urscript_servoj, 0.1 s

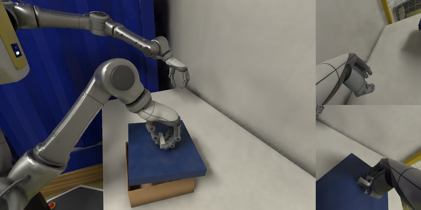R joints -6 23 8 136 15 -99 30, 437 -419 153, -4 10 -99, 92 -38 -8, 9, tips 16 38 134, 25 63 135, 7 64 135, -11 58 131. L joints 83 20 -95 68 82 -30 18, 750 -92 161, 0 0 -100, -59 81 0, 26, tips 15 -30 134, 25 -72 135, 7 -72 135, -11 -72 131. Torso joints 850. Base. Camera 251 -740 456, 44 78 -45, 85 -52 -6
servoj([-0.0992, 0.3939, 0.1386, 2.3683, 0.2689, -1.7236, 0.5183]) # right
rq_move(233) # right
set_thumb([0.016, 0.038, 0.134]) # right
set_index([0.025, 0.063, 0.135]) # right
set_middle([0.007, 0.064, 0.135]) # right
set_ring([-0.011, 0.058, 0.131]) # right
servoj([1.4477, 0.3575, -1.6638, 1.1882, 1.4302, -0.5301, 0.3057]) # left
rq_move(192) # left
set_thumb([0.015, -0.030, 0.134]) # left
set_index([0.025, -0.072, 0.135]) # left
set_middle([0.007, -0.072, 0.135]) # left
set_ring([-0.011, -0.072, 0.131]) # left
set_torso([0.850])
set_base([0.000, 0.000, 0.0000])

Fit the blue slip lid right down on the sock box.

servoj([-0.1336, 0.3917, 0.1346, 2.3881, 0.3054, -1.6963, 0.4799]) # right
rq_move(255) # right
set_thumb([0.018, 0.054, 0.128]) # right
set_index([0.024, 0.053, 0.132]) # right
set_middle([0.006, 0.058, 0.132]) # right
servoj([1.4471, 0.3559, -1.6634, 1.1850, 1.4319, -0.5303, 0.3029]) # left
rq_move(191) # left
set_middle([0.007, -0.072, 0.136]) # left
set_ring([-0.011, -0.071, 0.132]) # left
set_base([0.000, 0.000, -0.0004])
